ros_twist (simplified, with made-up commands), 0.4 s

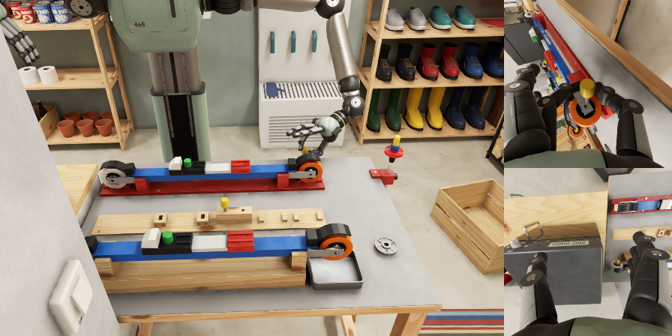R 503 -317 450, 0 0 -100, 0 100 0, 126, tips 0 -75 145, 23 74 147, 0 74 147, -23 74 147. L 373 482 52, 43 -77 -48, 2 54 -84, 13, tips 0 16 143, 23 -77 145, 0 -15 145, -23 -84 143. Base. Camera 1441 266 768, -81 3 -59, 4 100 -2

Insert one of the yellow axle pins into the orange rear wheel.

right_twist: {linear: {x: 0.000, y: 0.000, z: 0.000}, angular: {x: 0.00, y: 0.00, z: 0.00}}
right_gripper: {position: 0.126}
right_thumb: {thumb_x: 0.000, thumb_y: 0.000, thumb_z: 0.000}
right_index: {index_x: 0.000, index_y: 0.000, index_z: 0.000}
right_middle: {middle_x: 0.000, middle_y: 0.000, middle_z: 0.000}
right_ring: {ring_x: 0.000, ring_y: 0.000, ring_z: 0.000}
left_twist: {linear: {x: 0.053, y: 0.000, z: -0.002}, angular: {x: 0.00, y: -0.07, z: 0.01}}
left_gripper: {position: 0.000}
left_thumb: {thumb_x: 0.000, thumb_y: 0.004, thumb_z: 0.005}
left_index: {index_x: 0.000, index_y: 0.000, index_z: 0.000}
left_middle: {middle_x: 0.000, middle_y: 0.000, middle_z: 0.000}
left_ring: {ring_x: 0.000, ring_y: 0.000, ring_z: 0.000}
cmd_vel: {linear: {x: 0.000, y: 0.000}, angular: {z: 0.000}}
